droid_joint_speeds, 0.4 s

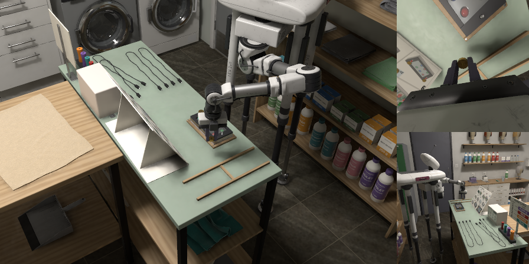R joints -66 108 87 124 73 82 -94, 633 14 94, 0 0 -100, -60 80 -1, 22. Torso joints 623. Base. Camera 1764 594 1287, -64 -36 -68, -51 86 2

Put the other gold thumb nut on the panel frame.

[-0.37, 0.00, -0.24, 0.60, -0.06, -0.01, -1.46, 1.00, 0.004, 0.000, 0.000, 0.000]
